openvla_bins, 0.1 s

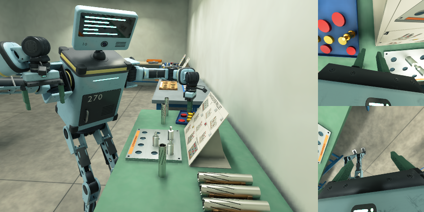R -432 -10 779, 0 95 30, -69 21 -70, 110. L 198 22 1316, -3 95 30, -38 27 -89, 32. Base. Camera 542, 2 -96 -29

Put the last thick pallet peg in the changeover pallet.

128 128 128 128 128 128 255 138 123 142 128 128 128 75 128 128 128
